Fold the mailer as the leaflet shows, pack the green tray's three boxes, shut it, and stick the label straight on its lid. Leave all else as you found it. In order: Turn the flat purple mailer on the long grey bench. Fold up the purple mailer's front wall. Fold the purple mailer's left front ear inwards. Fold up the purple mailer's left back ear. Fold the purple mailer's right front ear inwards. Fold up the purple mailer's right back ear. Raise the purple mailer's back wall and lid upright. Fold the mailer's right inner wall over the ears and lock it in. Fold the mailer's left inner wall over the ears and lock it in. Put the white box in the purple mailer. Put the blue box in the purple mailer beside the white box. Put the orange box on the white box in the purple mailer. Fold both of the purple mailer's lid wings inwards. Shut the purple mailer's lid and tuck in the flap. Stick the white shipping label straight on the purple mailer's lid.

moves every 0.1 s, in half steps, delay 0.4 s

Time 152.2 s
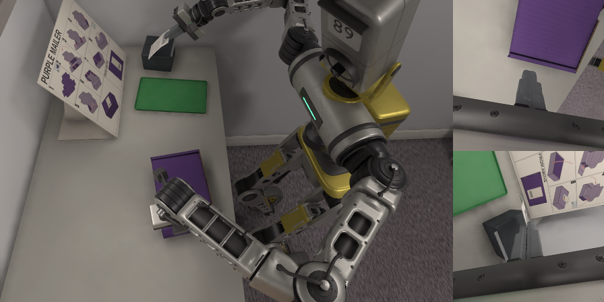C557 R460679478424564500436424500000e570647509 L485690318496599513596500528000e547635270

R484502391500494500500
R486502390498494499500
R488502390498494499500
R492500391500494500500
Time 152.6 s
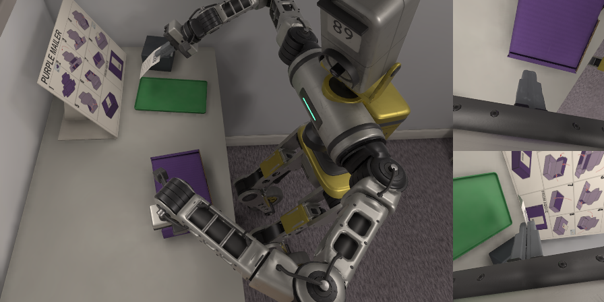C557 R455679455423564497436423498000e551645508 L485690318496599513596500528000e547635270

R501500390500492500500e406486442
R511502391500492500500e412480431
R520502393500492500500e419486427
R527502393500494500500e423494421
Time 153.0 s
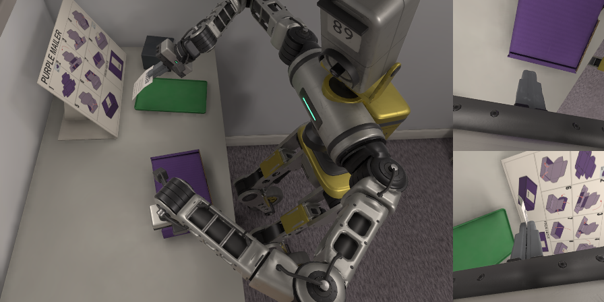C557 R453679431424564493436423495000e529642501 L485690318496599513596500528000e547635270

R534502395500494500500e429492415
R538502397500492500500e437490407
R542502398500492500500
R546502399500492500500
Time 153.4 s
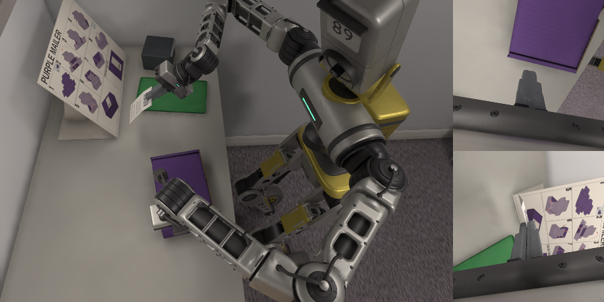C557 R456679408424564489436423492000e510638487 L485690318496599513596500528000e547636270

R551502402500492500500
R553500403498494499500
R552502405498494499500e477498391
R549502408500494500500e488494390
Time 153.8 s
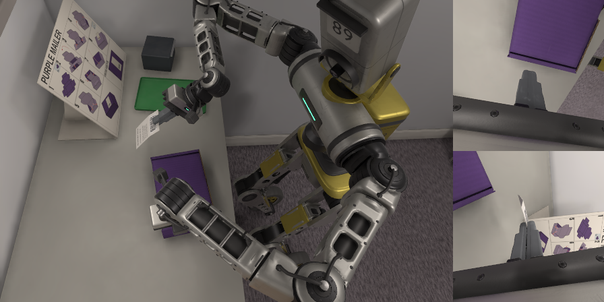C557 R464680386425564486437423488000e496637468 L485690318496599513596500528000e547636270

R541502422500494500500e494498411
R532502440
R518500468500498500500
hold
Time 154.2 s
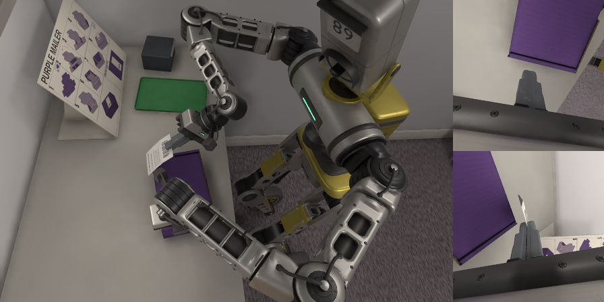C557 R475680365425564482438423486000e489637444 L485690318496599513596500528000e547635270

R500500500500498500500
hold
R500502500
R504514501 L497500503498500499500
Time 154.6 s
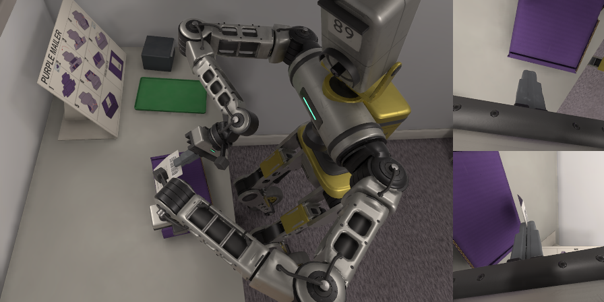C557 R481680355426564480438423484000e489637429 L485690318496599513596500528000e547635270

R508530502 L493502508496500499500
R515538504 L490504514494502498500
R520538504 L489504516494502498500
R524536505 L489504518492500498500
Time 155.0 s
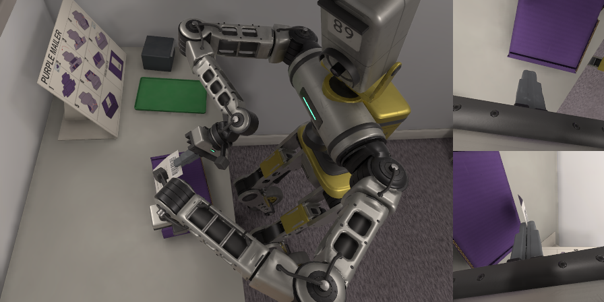C557 R481681355426564480438423484000e489637429 L485690318496599513596500528000e547635270

R523534507 L486506519492500498500
R521532506 L486506521492502498500
R519530506 L486506521492502498500
R518528503 L486504519492502498500
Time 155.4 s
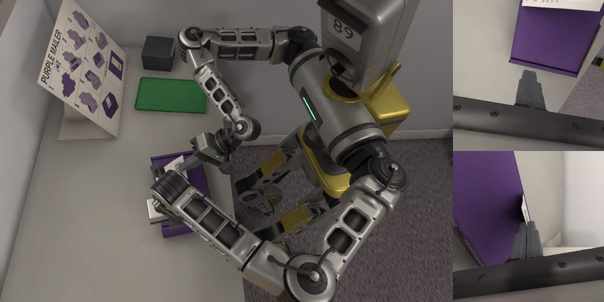C557 R485689355426564480438423484000e489642428 L483691321497600509596500527000e544635273

R513524504 L489504516494500498500
R512520503 L492504512494500498500
R510518503 L494504515
L492506527
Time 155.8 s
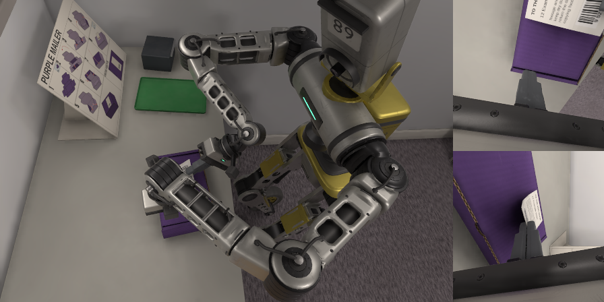C557 R489695357426564480438423484000e489646426 L480692325499600504596500526000e538634279

R502502501 L491512545
R500500500 L489518568
L486522583e464504560
L488526586
